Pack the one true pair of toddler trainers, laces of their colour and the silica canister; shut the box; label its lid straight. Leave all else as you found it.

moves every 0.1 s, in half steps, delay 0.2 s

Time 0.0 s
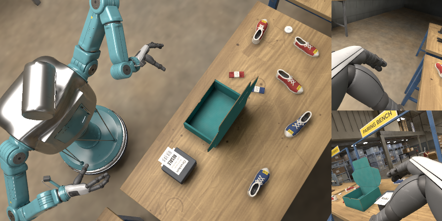C571 R387847298552535578584465459096t515488623i521606624m504606625e288889261 L456843420577564504511493401096t515512623i521394624m504394625e406787456

hold
R500496500 L500496500
R498484501e493478498 L498484501e494484500
R497470503e487460498 L497470503e492466499
R496456501499500498500e487446501 L497458503499500498500e490452498
R498450501e492442499 L498450501e487448498
R500444500e496440498 L500444500e485446498
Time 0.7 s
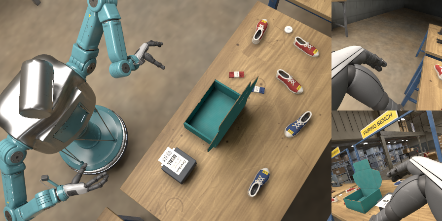C571 R387841298552535578584465459096t515488623i521606624m504606625e287882260 L455837421577564504511493401096t515512623i521394624m504394625e404781456

R500450500e496446501 L498450501e489448496
R500454500e494448502 L500454500e492450497
R500458500e493450504 L500458500e493452495
R500458500e493452504 L500458500e493452495
R500460500e494452505 L500458500e493452495
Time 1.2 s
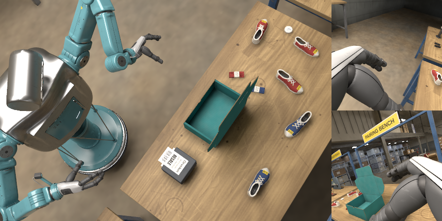C571 R387828299552535578584465459096t515488623i521606624m504606625e285867261 L455823421577564504511493401096t515512623i521394624m504394625e401767455

R502460499e494452505 L502460499e495452494
R502460499e494452505 L502460499e495452494
R502456499e494450502 L502458499e492452494
R500460500e494452502 L500460500e495454494
R502462499e493454504 L502462499e495454494
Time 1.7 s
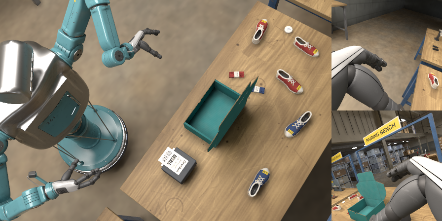C571 R387817298552535578584465459096t515488623i521606624m504606625e284854262 L455812421577564504511493401096t515512623i521394624m504394625e399755454

R502468499e492456507 L502466499e498454491
R502478499e490462506 L502476499e501460489
R502492499501500502500e493478504 L502490499501500502500e502478490
R502500499 L502500499
hold
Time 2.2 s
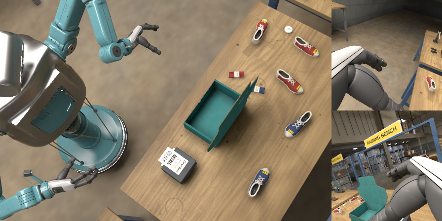C571 R387810298552535578584465459096t515488623i521606624m504606625e282844263 L456805420577564504511493401096t515512623i521394624m504394625e399744452

hold
hold
hold
Le489490491
Le479478482
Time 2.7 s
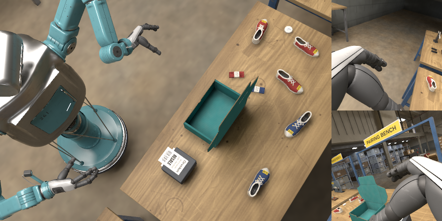C571 R387810298552535578584466459096t515488623i521606624m504606625e282844263 L456805420576564504511493401096t515512623i521394624m504394625e399744451

Le476476479
L502502499493496501500
L503508497486490502500e515516514
L506514495477484504500e527526524
L509520495470480505500
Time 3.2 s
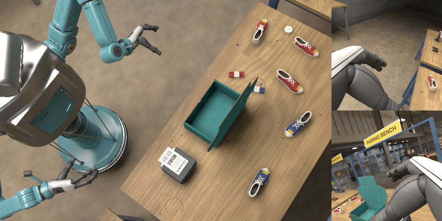C571 R387810298552535578584466459096t515488623i521606624m504606625e282844263 L456806420576565503514488402096t515512623i521394624m504394625e397742449

L508520493467478505500
L506520495469478504500
L508520493470480505500
L508520493468478506500
L505520493468478506500
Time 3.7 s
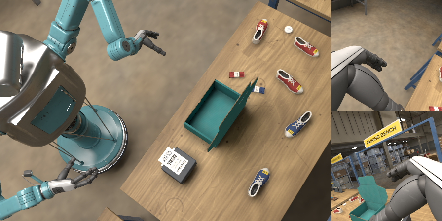C571 R387810298552535578584466459096t515488623i521606624m504606625e282844263 L458812418573569499533463413096t515512623i521394624m504394625e401748454

L503520492468476506500
L503518492470476505500
L503518492471476507500
L502520493470476508500
L502520493470476508500
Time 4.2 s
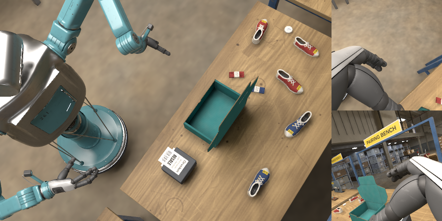C571 R387810298552535578584466459096t515488623i521606624m504606625e282844263 L459817416569572495553444436096t515512623i521394624m504394625e404753459

L502520493473474508500
L502520490473474508500
L501520489473474508500
L502518490473474508500
L501518492474474510500
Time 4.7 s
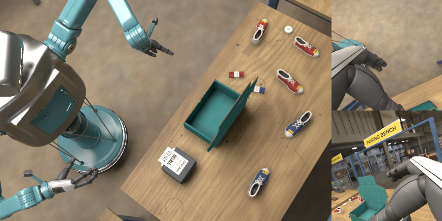C571 R387810298552535578584466459096t515488623i521606624m504606625e282844263 L459822413566575491569436467096t515512623i521394624m504394625e407760464

L501518492472474511500
L501518489472472511500
L501518489474472510500
L501518489475472511500
L502518490475474511500
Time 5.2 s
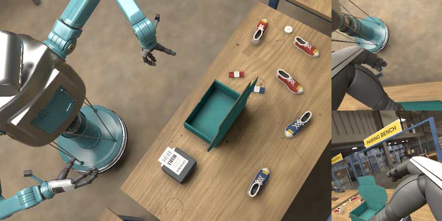C571 R387810298552535578584466459096t515488623i521606624m504606625e282844263 L459827411561578488579438502096t515512623i521394624m504394625e408767469

L502516490476474513500
L502516490476472513500
L501516489476472513500
L501516489475472511500
L502516490475472514500
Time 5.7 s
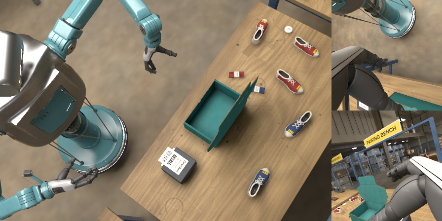C571 R387810298552535578584466459096t515488623i521606624m504606625e282844263 L459832408555582486580452535096t515512623i521394624m504394625e409775473

L504516489475472514500
L504516489478472514500
L504516489478472514500
L505514488478472514500e497550518
L505514488478472514500e498552515
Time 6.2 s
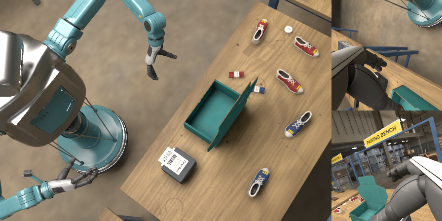C571 R387810298552535578584466459096t515488623i521606624m504606625e282844263 L460836405549585481572473563096t515512623i521394624m504394625e408785478

L506516489479472516500e496552514
L506516489478472517500e492544512
L506516489478472517500e491522511
L506514489479472516500
L508516488479470516500
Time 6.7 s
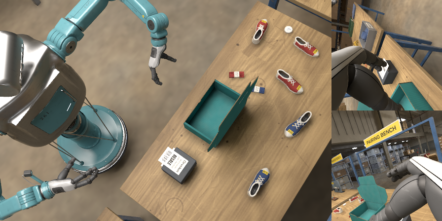C571 R387810298552535578584466459096t515488623i521606624m504606625e282844263 L461841401542587475555497583096t515512623i521394624m504394625e407796481

L508516488479470516500
L509516489479472516500
L509516489479472518500
L509516489479472518500
L511518488480472517500
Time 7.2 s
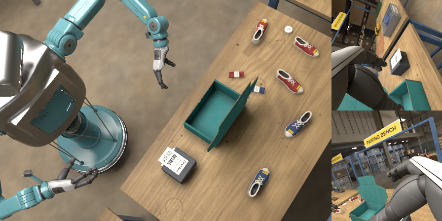C571 R387810298552535578584466459096t515488623i521606624m504606625e282844263 L463845398535588469529521593096t515512623i521394624m504394625e405793482

L509518486480472517500
L509518486479472518500
L512518487479472518500
L512520487482472519500
L511520485482472519500
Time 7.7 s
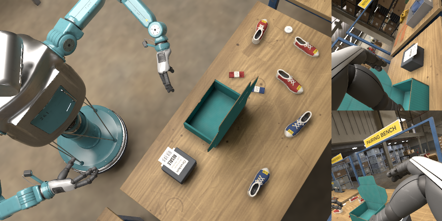C571 R387810298552535578584466459096t515488623i521606624m504606625e282844263 L466850394530587461500541591096t515512623i521394624m504394625e406796483

L510520484482472519500
L511520482482472519500
L513520481483472520500
L513520481482472521500
L513518478482472521500
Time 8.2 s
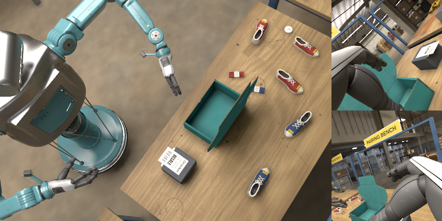C571 R387810298552535578584466459096t515488623i521606624m504606625e282844263 L469855390525585454469552579096t515512623i521394624m504394625e407802482

L513518475483472520500
L512520474483472520500
L511520477484472522500e499556493
L513520475484470522500e498564489
L513518473486470523500e498568483
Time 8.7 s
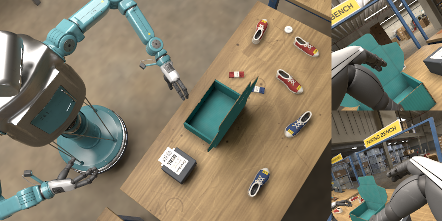C571 R387810298552535578584466459096t515488623i521606624m504606625e282844263 L472860383522582446440554559096t515512623i521394624m504394625e408813480

L513512470484470522500e500566479
L513510470486472523500e502560475
L515508468487472522500e504560468
L515506471489472523500e504554465
L513502473489470523500e507548462
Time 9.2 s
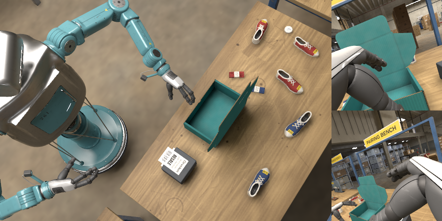C571 R387810298552535578584466459096t515488623i521606624m504606625e282844263 L475863376519579442417545533096t515512623i521394624m504394625e409829474

L514498474490472525500e508542461
L514498477490472525500e511538458
L514498480491472526500
L511498485492474528500
L511496491492476528500
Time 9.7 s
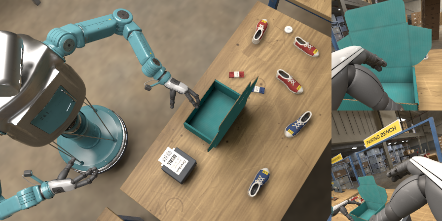C571 R387810298552535578584466459096t515488623i521606624m504606625e282844263 L479863369517577439403525506096t515512623i521394624m504394625e411840463

L510494494492476528500
L508496493494478524500
L505498496495484518500
L503498497496490511500
hold
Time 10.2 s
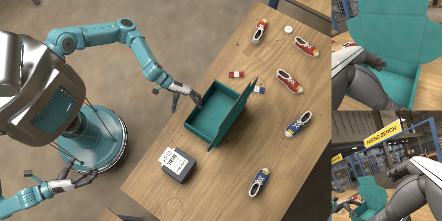C571 R387810298552535578584466459096t515488623i521606624m504606625e282844263 L481862367511577437401502485096t515512623i521394624m504394625e414843455

L500500500
hold
hold
B501502500
B503507500
B505514500
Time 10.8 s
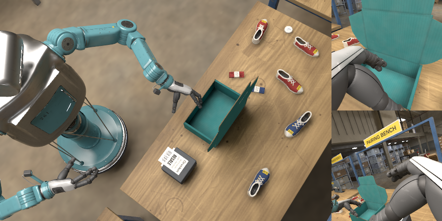C571 R387810298552535578584466459096t515488623i521606624m504606625e282844263 L481862367511576436401500483096t515512623i521394624m504394625e414843455

B508520500
B511527499
B513533499
B515538499
B517543500
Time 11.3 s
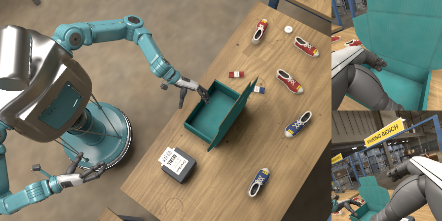C571 R398810305552535578584466459096t515488623i521606624m504606625e293844270 L492862374511577437401500484096t515512623i521394624m504394625e425843462

B520548499
B521552499
B523556499
B524559499
B525562499
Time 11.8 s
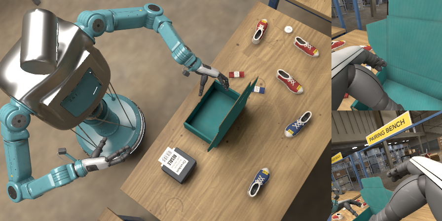C571 R422810320553535578584466458096t515488623i521606624m504606625e317844286 L516862389511576436401500484096t515512623i521394624m504394625e450843477

B525564499
B526565499
B527566499
B527567499
B527566499
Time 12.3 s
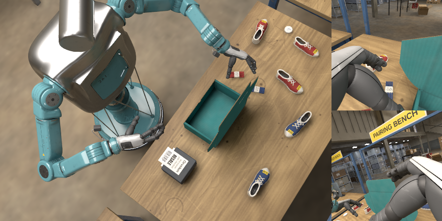C571 R454810340553535577584466458096t515488623i521606624m504606625e349844306 L548862408510576436401500484096t515512623i521394624m504394625e483843497

B526565499
B525563499
B525561499
B524558499
B522555499
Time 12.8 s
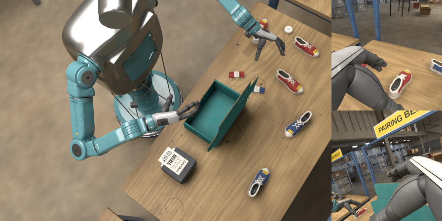C571 R486810360553535577584466458096t515488623i521606624m504606625e381844326 L581862428510576436401500485096t515512623i521394624m504394625e515843517

B520551499
B519546499
B517541499
B514536499
B512530500
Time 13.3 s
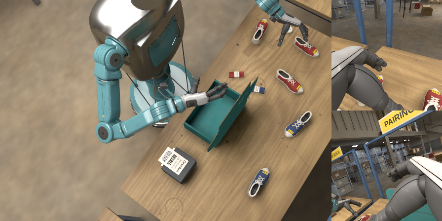C571 R511810375553535577584466457096t515488623i521606624m504606625e405844342 L606862443510576436401500485096t515512623i521394624m504394625e540843532

B510524500
B507518500
B504512499
hold
hold
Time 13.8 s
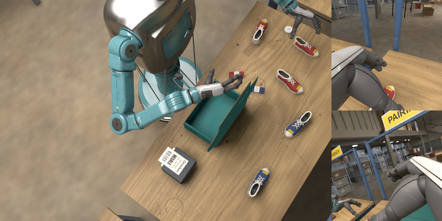C571 R522810382554535577584466457096t515488623i521606624m504606625e416844349 L617863449510576436401500485096t515512623i521394624m504394625e552843538

hold
hold
hold
hold
hold
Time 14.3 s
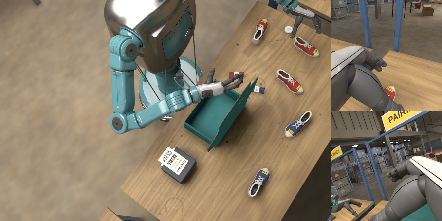C571 R522810382554535577584466457096t515488623i521606624m504606625e416844349 L617862449510576436401500485096t515512623i521394624m504394625e552843538

L481510514500510500500t500499500i500501500m500502500
L460520530500520500500t500493501i500507501m500507500
L442530543500528500500t500489501i500512501m500512500
L432534549500532500500t500485501i500514501m500512500
L426536552500536500500t500487500i500512500m500512500
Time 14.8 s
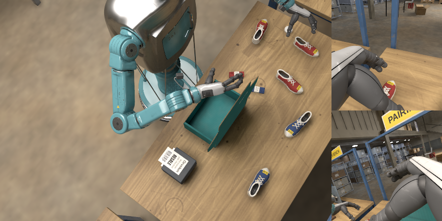C571 R522810382554535577584466457096t515488623i521606624m504606625e416844349 L609866455502576436400500497089t515505624i521402625m504401625e548839549

L426536552500536500500t500497500i500502500m500501500
L426536552500536500500t500485500i500509500m500506500e492388555
L429536552501534502500t500497500i500503500
L439530540500530503500t500490500i500505500m500504500
L448524529498526501500t500503500i500499500m500502500
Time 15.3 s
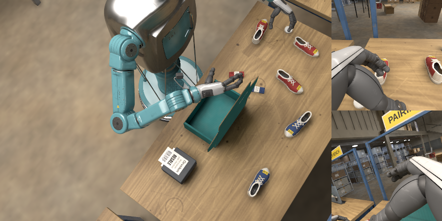C571 R522810382554535577584466457096t515488623i521606624m504606625e416844349 L589876469482577439404501529059t515488625i521416626m504412625e543814566

Re500500500 L456520528498522501500
L458520531501520502500
L460518533503518503500
L467512526501514502500
L479508513
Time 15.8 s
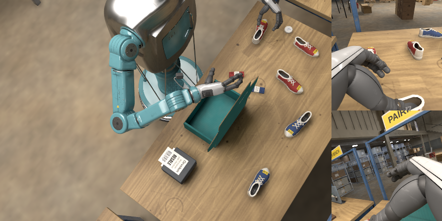C571 R522810382554535577584466457096t515488623i521606624m504606625e416844349 L577881476470577444412500547061t515491625i521415626m504414625e544802566

hold
hold
hold
hold
L497514497500504500500
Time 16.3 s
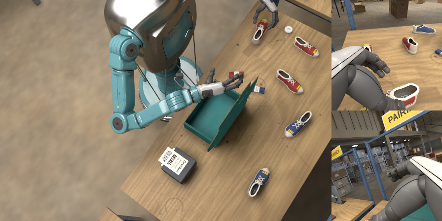C571 R522810382554535577584466457096t515488623i521606624m504606625e416844349 L575882477468577444413500550061t515491625i521415626m504414625e544802567

L495528491500508500500
Re500500500 L495536491500508500500
L496536490
L495542494
L492548491
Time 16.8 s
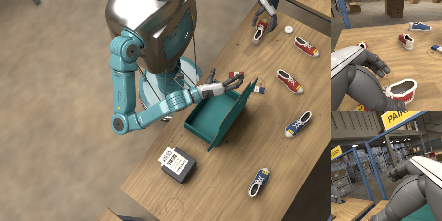C571 R522809382554535577583465457096t515488623i521606624m504606625e416843349 L574888476466577446416501554061t515491625i521415626m504414625e544808566

L499534487
L496524493
hold
L498502501
hold
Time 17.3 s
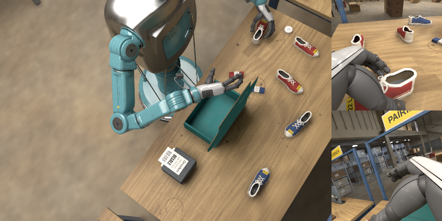C571 R522810382554535577584466457096t515488623i521606624m504606625e416844349 L572896474466577446416500554061t515491625i521415626m504414625e545816564

hold
Lt500496500i500504500m500505500
hold
Li500504500m500505500
Lt500496500i500504500m500505500
Li500505500m500505500
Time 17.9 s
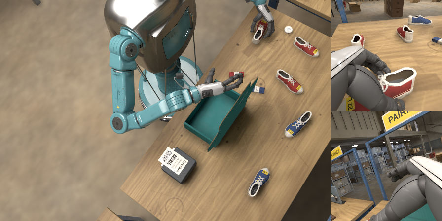C571 R522810382554535577584466457096t515488623i521606624m504606625e416844349 L572896474466577446416500554055t515488625i521418626m504418625e545816564

Lt500496500i500505500m500505500
Lt500496500i500506500m500505500
Lt500496500i500506500m500505500
Lt500496500i500506500m500505500
Lt500495500i500506500m500505500
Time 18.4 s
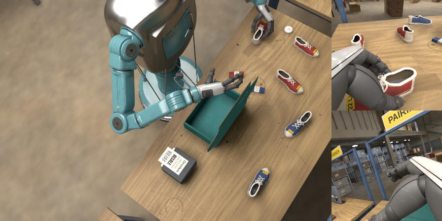C571 R522810382554535577584466457096t515488623i521606624m504606625e416844349 L572896474466577446416500554042t515483625i521426626m504426625e545816564

Lt500495500i500507500m500505500
Lt500499500i500502500m500505500
Lt500493498i500505498m500502499
Lt501482496i500511497m500504498
Lt502473492i499516495m500506497
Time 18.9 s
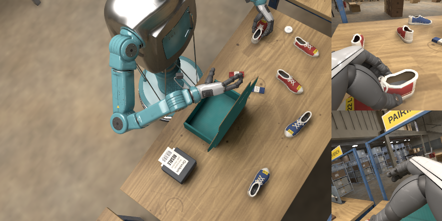C571 R522810382554535577584466457096t515488623i521606624m504606625e416844349 L572896474466577446416500554034t515480625i521432626m504432626e545816564

Lt502473492i499517495m500508497
Lt502474492i499518494m500509497
hold
L500488500
L500468497t503477493
